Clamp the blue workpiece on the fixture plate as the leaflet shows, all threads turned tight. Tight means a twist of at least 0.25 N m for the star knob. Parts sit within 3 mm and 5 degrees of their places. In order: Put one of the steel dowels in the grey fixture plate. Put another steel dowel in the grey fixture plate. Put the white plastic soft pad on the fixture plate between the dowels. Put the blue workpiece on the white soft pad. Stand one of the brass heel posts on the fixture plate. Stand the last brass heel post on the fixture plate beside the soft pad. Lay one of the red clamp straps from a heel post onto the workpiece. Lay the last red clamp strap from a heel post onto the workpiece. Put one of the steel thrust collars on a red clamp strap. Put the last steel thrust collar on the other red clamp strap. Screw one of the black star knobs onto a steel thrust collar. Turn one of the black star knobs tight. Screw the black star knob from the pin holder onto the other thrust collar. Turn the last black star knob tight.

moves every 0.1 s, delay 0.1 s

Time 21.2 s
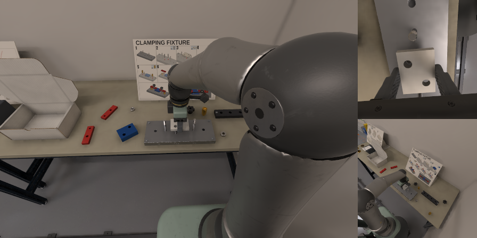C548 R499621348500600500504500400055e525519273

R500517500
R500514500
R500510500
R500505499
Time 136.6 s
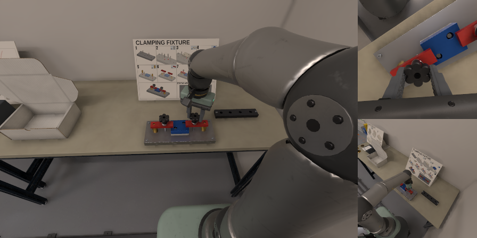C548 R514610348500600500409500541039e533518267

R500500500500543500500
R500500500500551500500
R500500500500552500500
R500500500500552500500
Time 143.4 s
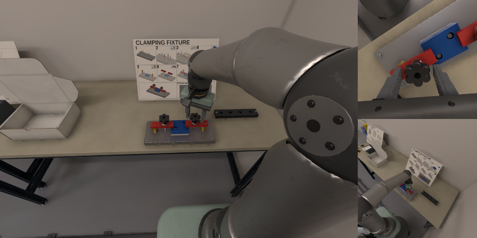C548 R514610348500600500408500540051e533518266

hold
hold
hold
R500500500500513500500
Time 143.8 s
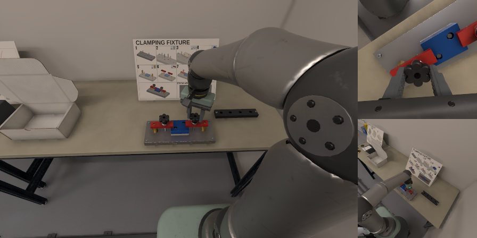C548 R514610348500600500408500540039e533518266

R500500500500534500500
R500500500500548500500
R500500500500552500500
R500500500500552500500
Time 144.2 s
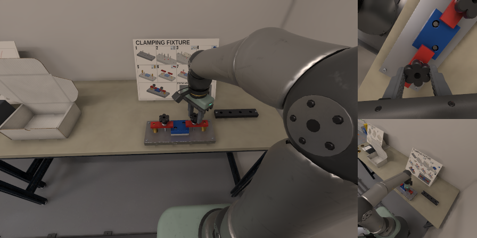C548 R514610348500600500442500582039e533518266

R500500500500552500500
R500500500500553500500
R500500500500553500500
R500500500500552500500
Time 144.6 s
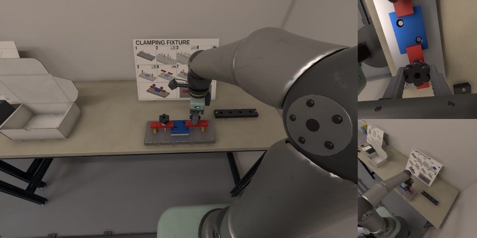C548 R514611348500600500519500598039e532518267

R500500500500552500500
R500500500500553500500
R500500500500553500500
R500500500500552500500
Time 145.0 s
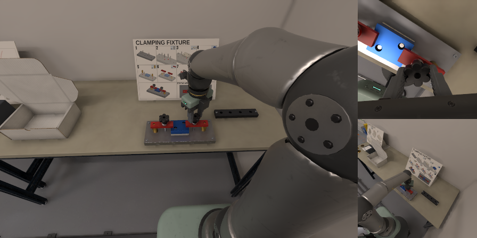C548 R514611348500600500578500563039e532518267

R500500500500552500500
R500500500500553500500
R500500500500553500500
R500500500500552500500
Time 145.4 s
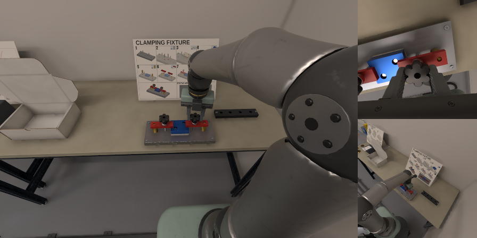C548 R514611348500600500597500477039e532518267

R500500500500552500500
R500500500500553500500
R500500500500553500500
R500500500500552500500
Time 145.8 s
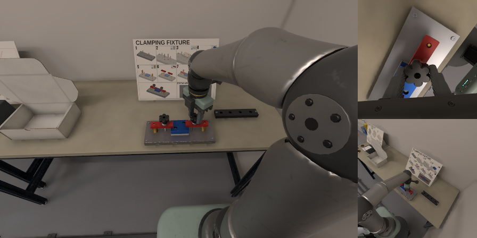C548 R514611348500600500551500414039e532518267

R500500500500552500500
R500500500500553500500
R500500500500553500500
R500500500500553500500
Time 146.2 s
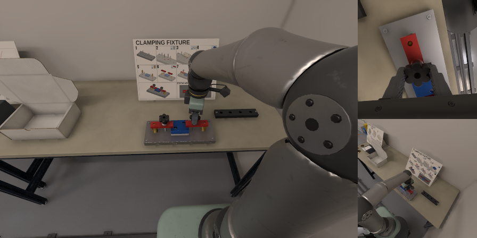C548 R514611348500600500474500404039e532518267

R500500500500552500500
R500500500500540500500
R500500500500519500500
R500500500500505500500
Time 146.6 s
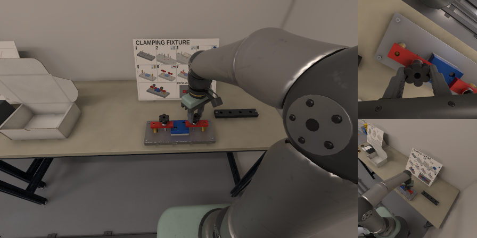C548 R514611348500600500422500438039e532518267

hold
hold
R500500500500500500512
hold
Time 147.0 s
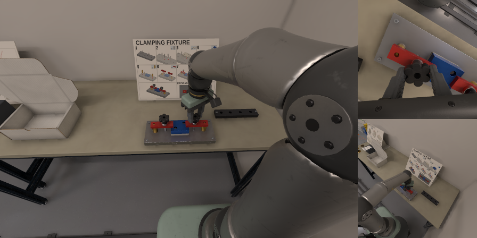C548 R514611348500600500419500441044e532518267

hold
hold
R500500500500488500500
R500500500500466500500
R500500500500452500500
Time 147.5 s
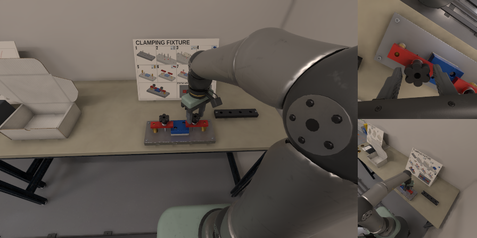C548 R514611348500600500424500435051e532518267

R500500500500448500500
R500500500500448500500
R500500500500448500500
R500500500500448500500
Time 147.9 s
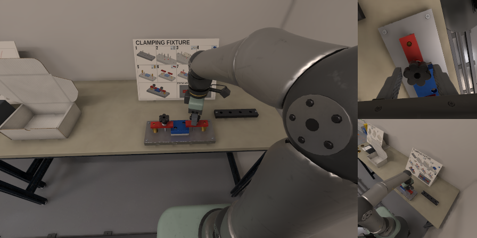C548 R514611348500600500490500401051e532518267

R500500500500447500500
R500500500500447500500
R500500500500448500500
R500500500500448500500
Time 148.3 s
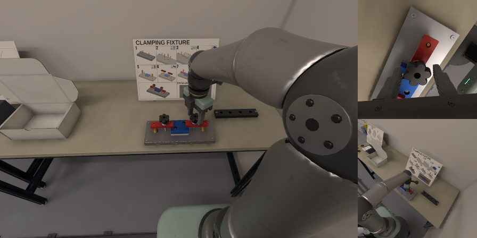C548 R514611348500600500565500424051e532518267

R500500500500448500500
R500500500500447500500
R500500500500447500500
R500500500500448499500
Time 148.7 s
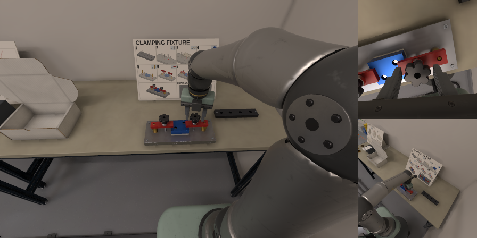C548 R514611348500600500600500494051e532518267

R500500500500448499500
R500500500500448500500
R500500500500448500500
R500500500500447500500
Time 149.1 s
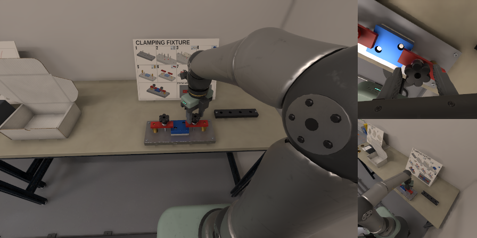C548 R514611348500600500574500568051e532518267

R500500500500447500500
R500500500500448500500
R500500500500448500500
R500500500500448500500
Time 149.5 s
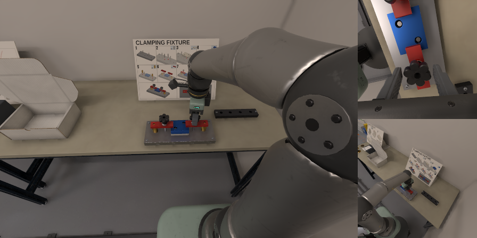C548 R514611348500600500502500600051e532518267

R500500500500448500500
R500500500500447500500
R500500500500447500500
R500500500500460500500
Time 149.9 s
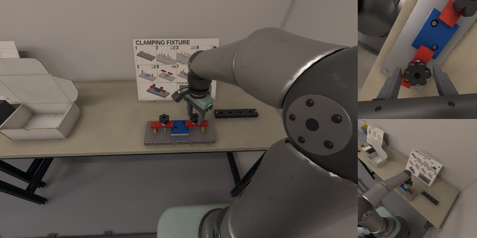C548 R514611348500600500429500571051e532518267

R500500500500481500500
hold
hold
R500500500500501500478
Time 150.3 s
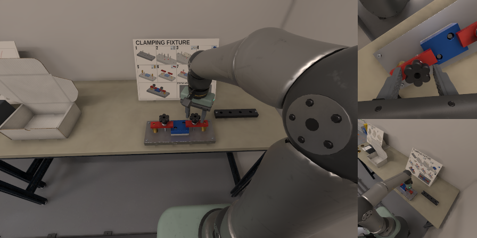C548 R514611348500600500408500540051e532518267

hold
hold
hold
R500500500500511500500
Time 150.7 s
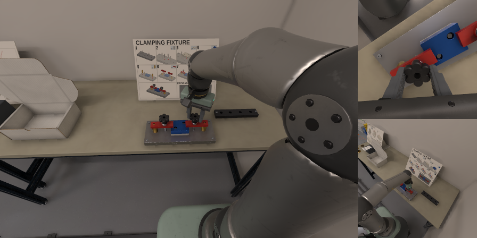C548 R514611348500600500409500541039e532518267

R500500500500532500500
R500500500500547500500
R500500500500551500500
R500500500500552500500
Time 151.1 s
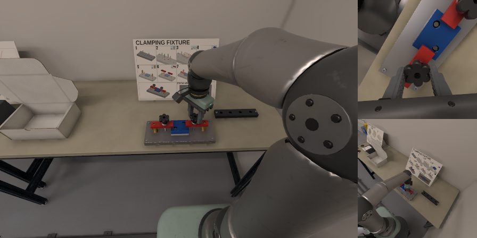C548 R514611348500600500441500581039e532518267

R500500500500552500500
R500500500500552500500
R500500500500551500500
R500500500500551500500
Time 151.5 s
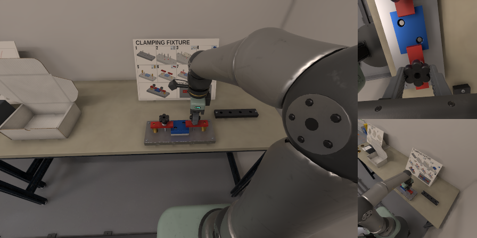C548 R514611348500600500516500599039e532518267

R500500500500552500500
R500500500500552500500
R500500500500551500500
R500500500500551500500
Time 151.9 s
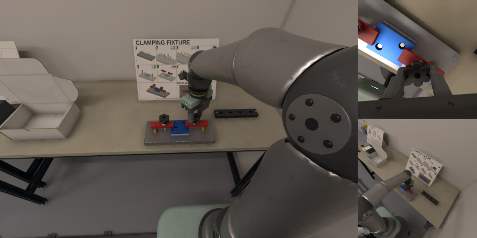C548 R514611348500600500575500566039e532518267

R500500500500552500500
R500500500500552500500
R500500500500551500500
R500500500500551500500
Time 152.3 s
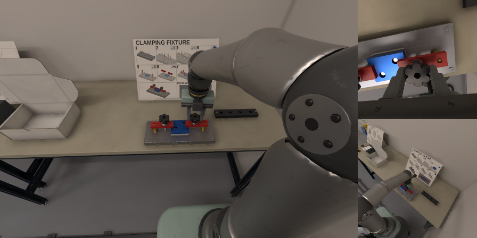C548 R514611348500600500599500483039e532518267

R500500500500552500500
R500500500500552500500
R500500500500551500500
R500500500500551500500
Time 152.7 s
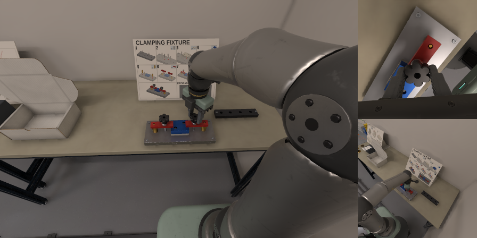C548 R514611348500600500557500418039e532518267

R500500500500552500500
R500500500500546500500
R500500500500536500500
R500500500500530500500
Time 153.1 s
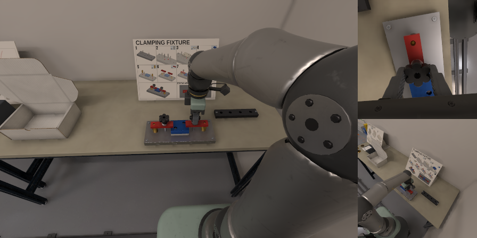C548 R514611348500600500489500401039e532518267

R500500500500528500500
R500500500500528500500
R500500500500528501500
R500500500500522501500
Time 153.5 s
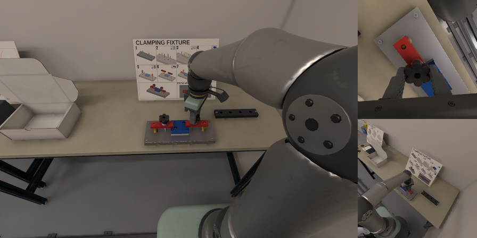C548 R514611348500600500450500414039e532518267

R500500500500512501500
hold
hold
R500500500500502501513
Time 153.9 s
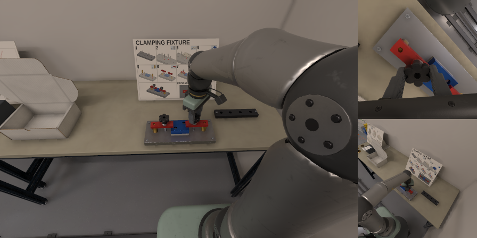C548 R514611348500600500439500421039e532518267

hold
hold
hold
hold
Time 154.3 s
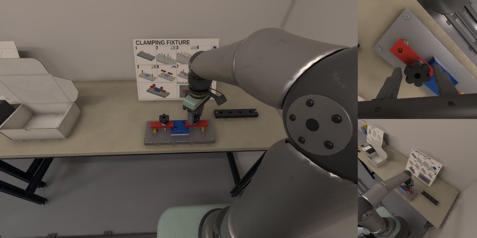C548 R514611348500600500437500422052e532518267

hold
R500494500
R500487500
R500476500
R500466500500500500514
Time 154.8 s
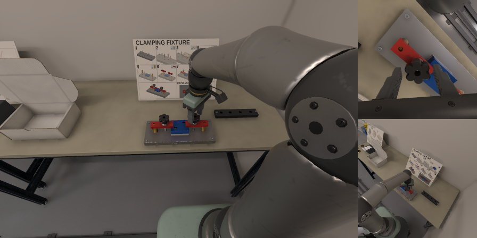C548 R514609348499600500437500422052e533517266

R500460500
R500458500500500500510
R500459500
R500463500499500499504
